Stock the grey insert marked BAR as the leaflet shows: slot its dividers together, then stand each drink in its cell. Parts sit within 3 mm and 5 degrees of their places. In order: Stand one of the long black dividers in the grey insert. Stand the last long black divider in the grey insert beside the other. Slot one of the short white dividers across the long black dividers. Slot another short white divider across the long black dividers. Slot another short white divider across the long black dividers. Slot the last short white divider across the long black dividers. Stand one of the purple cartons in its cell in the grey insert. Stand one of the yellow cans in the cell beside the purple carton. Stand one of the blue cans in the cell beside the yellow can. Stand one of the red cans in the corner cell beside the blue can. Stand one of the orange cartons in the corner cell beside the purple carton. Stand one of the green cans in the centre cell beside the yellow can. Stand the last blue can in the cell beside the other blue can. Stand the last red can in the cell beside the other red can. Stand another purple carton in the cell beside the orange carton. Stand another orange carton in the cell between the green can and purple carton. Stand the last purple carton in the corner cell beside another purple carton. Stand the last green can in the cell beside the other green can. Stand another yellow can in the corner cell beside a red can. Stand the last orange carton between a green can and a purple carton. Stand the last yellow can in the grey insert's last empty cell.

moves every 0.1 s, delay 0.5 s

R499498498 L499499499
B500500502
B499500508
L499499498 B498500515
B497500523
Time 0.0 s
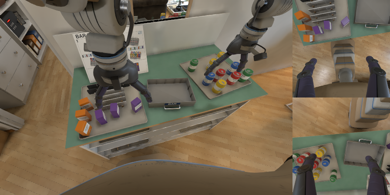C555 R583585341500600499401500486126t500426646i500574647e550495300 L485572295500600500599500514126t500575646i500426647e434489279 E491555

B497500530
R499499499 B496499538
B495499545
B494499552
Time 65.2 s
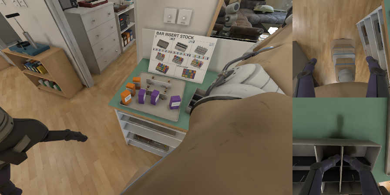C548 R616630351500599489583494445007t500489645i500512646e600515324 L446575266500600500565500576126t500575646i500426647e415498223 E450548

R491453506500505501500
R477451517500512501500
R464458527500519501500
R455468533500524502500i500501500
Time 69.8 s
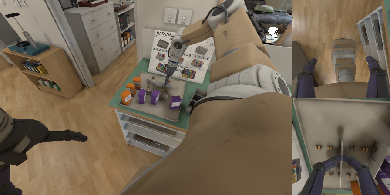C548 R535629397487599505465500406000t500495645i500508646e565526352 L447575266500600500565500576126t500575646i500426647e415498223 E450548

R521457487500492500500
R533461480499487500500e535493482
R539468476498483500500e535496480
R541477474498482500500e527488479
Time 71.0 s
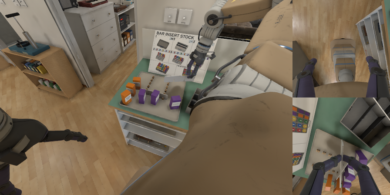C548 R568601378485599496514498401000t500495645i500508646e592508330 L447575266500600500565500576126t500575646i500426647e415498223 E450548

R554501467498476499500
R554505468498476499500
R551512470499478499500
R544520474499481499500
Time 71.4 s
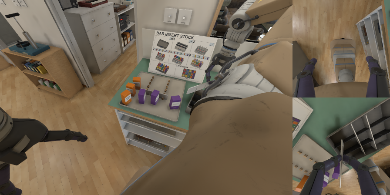C548 R592600364487599489547496412000t500495645i500508646e595501321 L447575266500600500565500576126t500575646i500426647e415498223 E450548

R533523480499485499500
R519520488500491499500
R508514494
hold
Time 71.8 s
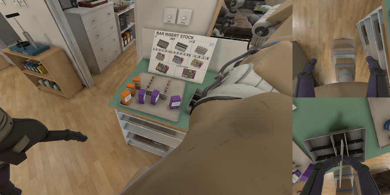C548 R615604351493598484574494433000t500495645i500508646e596501319 L447575266500600500565500576126t500575646i500426647e415498223 E450548

hold
hold
hold
R500499499500499500500
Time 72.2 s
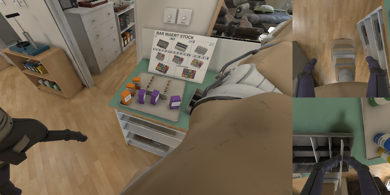C548 R625613345495598482583494445000t500495645i500508646e598506321 L446575266500600500565500576126t500575646i500426647e415498223 E450548

hold
R500498498500500500500
R500498498t500527482i500460469
hold
hold
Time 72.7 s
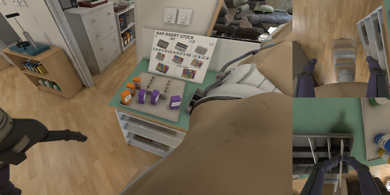C548 R625613345496598482583493445000t500495645i500508646e598506321 L446575266500600500565500576126t500575646i500426647e415498223 E450548

R500499499
R499502499
R499504498
R498504498
R498503498
R499503498
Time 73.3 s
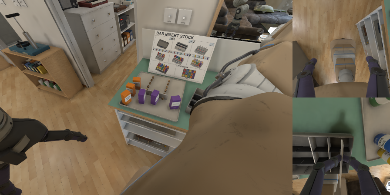C548 R625613345496598482583493445000t500495645i500508646e598507321 L446575266500600500565500576126t500575646i500426647e415498223 E450548

R500504498
R500505499
R500504499
R500504499
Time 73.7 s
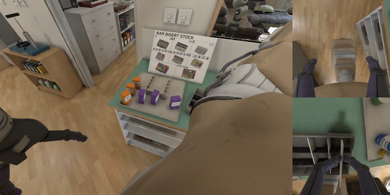C548 R624615345496598482583493445000t500495645i500508646e598508321 L446575266500600500565500576126t500575646i500426647e415498223 E450548

R500504499
R500504499
R500503498
R500502498
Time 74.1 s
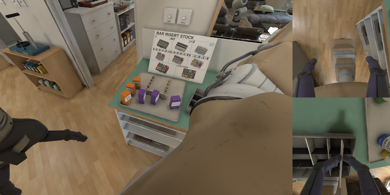C548 R624618345496598482583493445000t500495645i500508646e599509322 L446575266500600500565500576126t500575646i500426647e415498223 E450548

R500502498
R500502499
R500501499
R500501499501500500500
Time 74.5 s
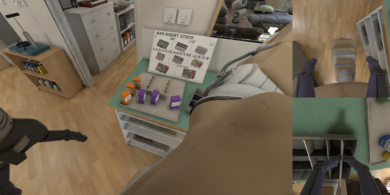C548 R624620345496598482583493445000t500495645i500508646e599511323 L446575266500600500565500576126t500575646i500426647e415498223 E450548

R500501498
R500501498
R500501499
R500501499
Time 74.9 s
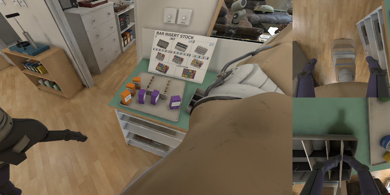C548 R624622345496598482583493445000t500495645i500508646e600512323 L446575266500600500565500576126t500575646i500426647e415498223 E450548

hold
hold
hold
R500503499
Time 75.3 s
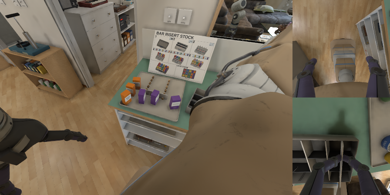C548 R624623345496598483583494445000t500495645i500508646e600513323 L446575266500600500565500576126t500575646i500426647e415498223 E450548

R500508499
R500510499
R499510498
R499508498
R500506499
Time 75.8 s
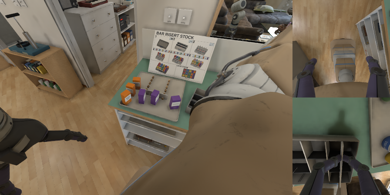C548 R624624345496598483583494445000t500495645i500508646e600514323 L446575266500600500565500576126t500575646i500426647e415498223 E450548

R500502499
Rt500526483
hold
hold
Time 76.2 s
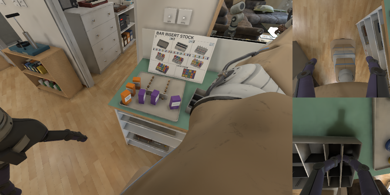C548 R624628345496598482583494445000t500495645i500508646e601517325 L446575266500600500565500576126t500575646i500426647e415498223 E450548

R500499499
hold
hold
hold
R500498499
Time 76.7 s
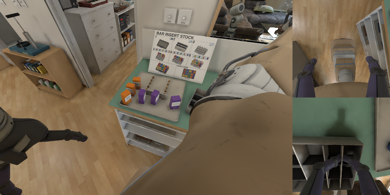C548 R624629345496598482583494445000t500495645i500508645e601518325 L447575267500600500565500576126t500575646i500426647e415498223 E450548

hold
Ri500459468
hold
Rt500519489i500469480
Rt500505497i500491496
Rt500498500i500502500
Rt500496500i500504500
Rt500495500i500505500
hold
R500499498t500496500i500502500
hold
R500497499t500498501
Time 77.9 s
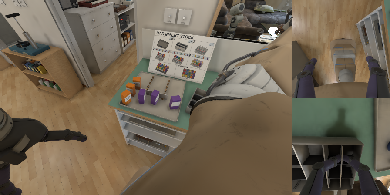C548 R624629345496598483583494445000t500493645i500510646e601517325 L446575266500600500565500576126t500575646i500426647e415498223 E450548

R500491499i500500501
R500481499t500499501
R500465498t500499500
R499453502500501500500
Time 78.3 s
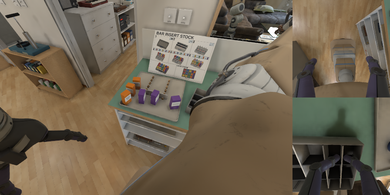C548 R624629345496598483583494445009t500487645i500513646e601517325 L446575266500600500565500576126t500575646i500426647e415498223 E450548

R494452515500507501500
R487459531501513501500
R480472543501518501500
R474485547501520501500
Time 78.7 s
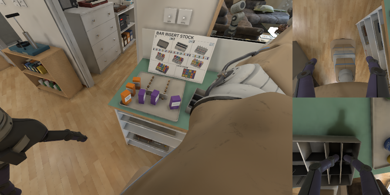C548 R624621345496598483583494445011t500486646i500514647e599511322 L446575266500600500565500576126t500575646i500426647e415498223 E450548

R466494547501521501500
R459498546501522501500
R451499542501522501500
R444499536502521500500
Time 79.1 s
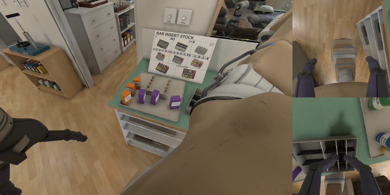C548 R619604357493599485573495432011t500485646i500514647e594504324 L446575267500600500565500576126t500575646i500426647e415498223 E450548

R438499527502521500500
R431498520502522501500i500501500
R427498511502521501500
R425498502502521500500
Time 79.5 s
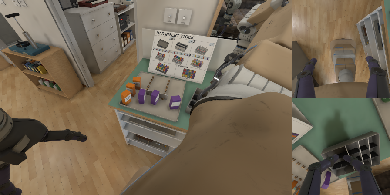C548 R602603378488599489547496412011t500485646i500513647e588510334 L446575266500600500565500576126t500575646i500426647e415498223 E450548

R426499491501521500500e499511506
R428500483501522501500e498513507
R434504476502521501500
R438511470501520501500
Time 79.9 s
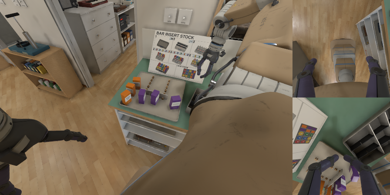C548 R573603388486599495518497402012t500485646i500514647e584511338 L447575266500600500565500576126t500575646i500426647e415498223 E450548

R449520471501518501500
R464526476500515501500
R478524483500510501500
R491518491
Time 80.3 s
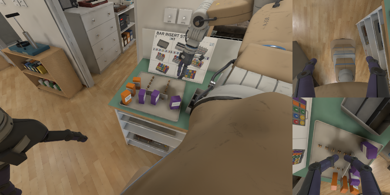C548 R542605382487599501486499401012t500485646i500514647e583515340 L447574266500600500565500576126t500575646i500426647e415498223 E450548

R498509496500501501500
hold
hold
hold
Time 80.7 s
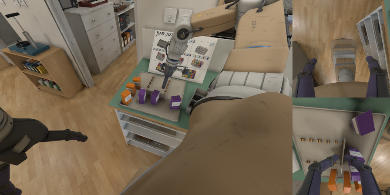C548 R526615373488599505465501406012t500485646i500514647e576519346 L447574266500600500565500576126t500575646i500426647e416497223 E450548

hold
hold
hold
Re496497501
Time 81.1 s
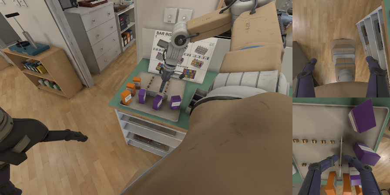C548 R525618372487599505464500407012t500485646i500514647e575520346 L447574266500600500565500576126t500575646i500426647e415497223 E450548

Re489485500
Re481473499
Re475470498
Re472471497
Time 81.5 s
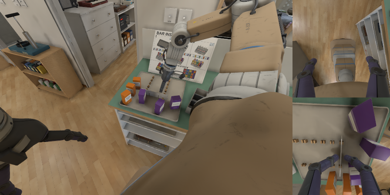C548 R525618372487599505464500407012t500485646i500514647e576520346 L447574266500600500565500576126t500575646i500426647e415498223 E450548

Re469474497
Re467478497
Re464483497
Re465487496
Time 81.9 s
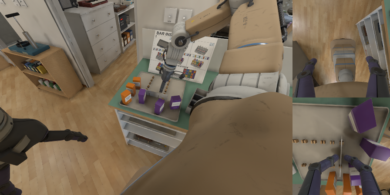C548 R525618372488599505464500407012t500485646i500514647e569510346 L447575266500600500565500576126t500575646i500426647e415498223 E450548

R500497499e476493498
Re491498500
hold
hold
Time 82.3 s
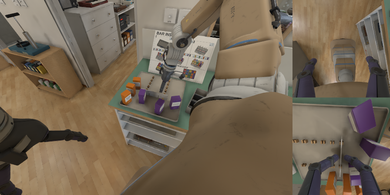C548 R525618372488599505464500407012t500485646i500514647e554500344 L447575266500600500565500576126t500575646i500426647e416498223 E450548

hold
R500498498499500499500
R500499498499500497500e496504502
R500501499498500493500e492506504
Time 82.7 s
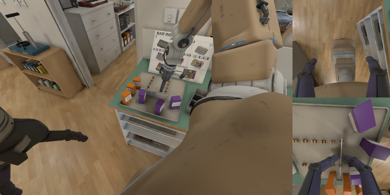C548 R525618372487599505464500407012t500485646i500514647e549498344 L447575266500600500565500576126t500575646i500426647e416498223 E450548

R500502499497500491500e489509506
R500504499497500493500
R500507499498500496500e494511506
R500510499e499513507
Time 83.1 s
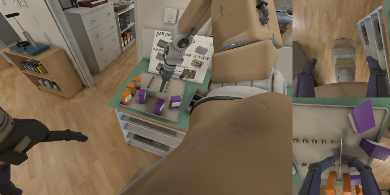C548 R525618372489599504464500407012t500485646i500514647e548498344 L447575266500600500565500576126t500575646i500426647e416498223 E450548

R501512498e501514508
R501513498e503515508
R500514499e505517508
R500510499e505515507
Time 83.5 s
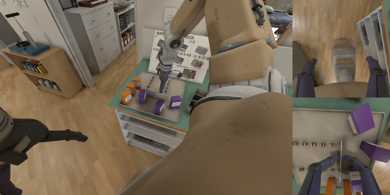C548 R525620372499600500464499407012t500485646i500514647e545502346 L447575266500600500565500576126t500575646i500426647e416498223 E450548

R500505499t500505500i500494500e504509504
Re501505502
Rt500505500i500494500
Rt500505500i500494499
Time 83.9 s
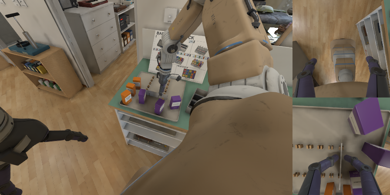C548 R525627372500600499464499407012t500485646i500514647e546508349 L447574266500600500565500576126t500575646i500426647e416498223 E450548

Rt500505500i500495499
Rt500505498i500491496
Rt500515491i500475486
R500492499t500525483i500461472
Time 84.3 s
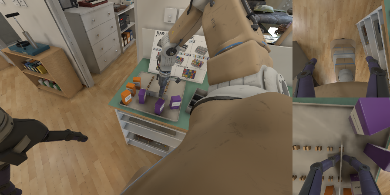C548 R525629372499600500464499407003t500490646i500509647e548510350 L447574266500600500565500576126t500575646i500426647e416498223 E450548

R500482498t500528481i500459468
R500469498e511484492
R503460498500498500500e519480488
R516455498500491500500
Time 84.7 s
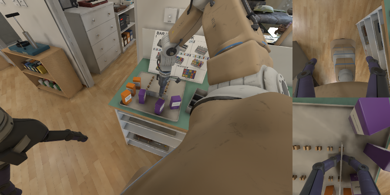C548 R525629372499600500464499407000t500493646i500507647e548510350 L447574266500600500565500576126t500575646i500426647e416498223 E450548

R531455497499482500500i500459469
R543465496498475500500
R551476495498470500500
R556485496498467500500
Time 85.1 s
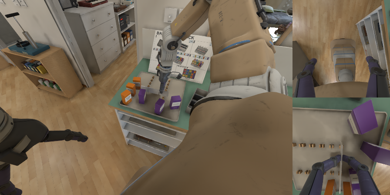C548 R526617372499600500465500406000t500494645i500507646e553503346 L447575266500600500565500576126t500575646i500426647e416498223 E450548

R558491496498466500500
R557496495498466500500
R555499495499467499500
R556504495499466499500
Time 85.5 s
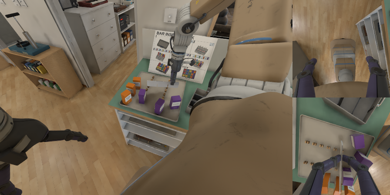C548 R543602371498600498499498400000t500494645i500507646e566493336 L447574266500600500565500576126t500575646i500426647e416498223 E450548

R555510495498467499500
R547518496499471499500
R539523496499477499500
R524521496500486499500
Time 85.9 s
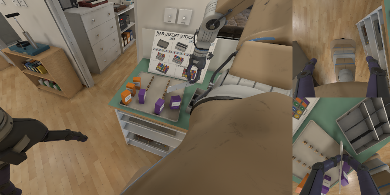C548 R567601369499600495547496412000t500494645i500507646e574490330 L447574266500600500565500576126t500575646i500426647e415498223 E450548

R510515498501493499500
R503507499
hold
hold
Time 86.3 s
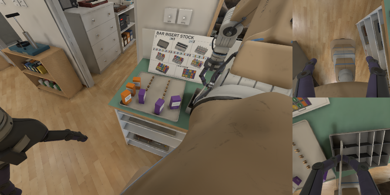C548 R588609368502600493580494440000t500494645i500507646e577496332 L447574266500600500565500576126t500575646i500426647e415498223 E450548

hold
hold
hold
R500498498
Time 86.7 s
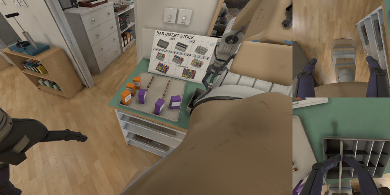C548 R591613368503600494583494445000t500494645i500507646e578499334 L447574266500600500565500576126t500575646i500426647e415498223 E450548

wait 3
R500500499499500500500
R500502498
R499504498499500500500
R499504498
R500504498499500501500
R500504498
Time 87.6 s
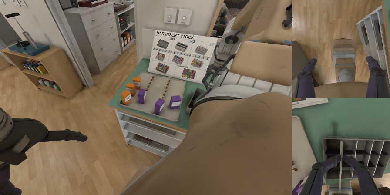C548 R591613368504600493583493445000t500494645i500507646e578499334 L447574266500600500565500576126t500575646i500426647e415498223 E450548

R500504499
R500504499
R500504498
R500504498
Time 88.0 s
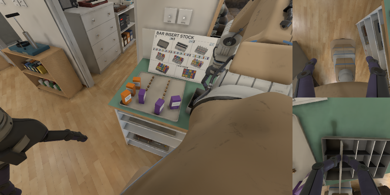C548 R590616367503600492583493445000t500494645i500507646e578501336 L447574266500600500565500576126t500575646i500426647e415498223 E450548

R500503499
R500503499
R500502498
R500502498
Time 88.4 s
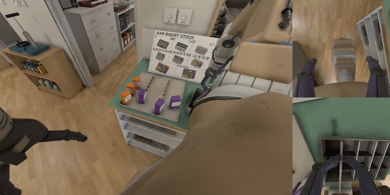C548 R590618367503600491583493445000t500494645i500507646e579503337 L447574266500600500565500576126t500575646i500426647e415498223 E450548

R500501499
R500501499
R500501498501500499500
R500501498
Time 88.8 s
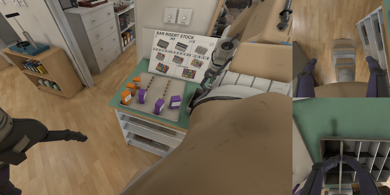C548 R590620367503600491583493445000t500494645i500507646e579504337 L447574266500600500565500576126t500575646i500426647e415498223 E450548

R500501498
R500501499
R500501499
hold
